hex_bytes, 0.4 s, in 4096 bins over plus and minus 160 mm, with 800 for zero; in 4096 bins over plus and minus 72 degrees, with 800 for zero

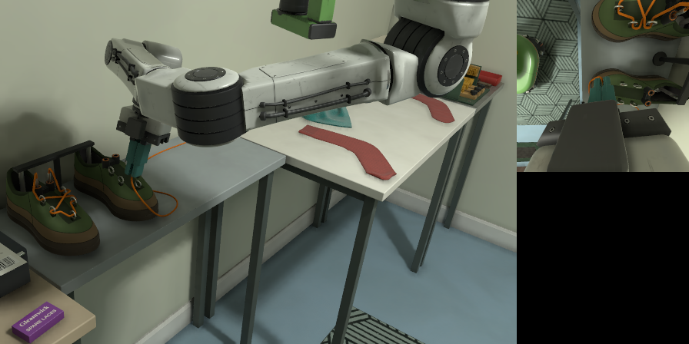R -201 531 960, -19 97 -17, -93 -12 36, 5. Camera 664, 5 47 88, 99 -10 0

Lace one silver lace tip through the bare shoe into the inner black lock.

84D8989B76AB69091DFFF
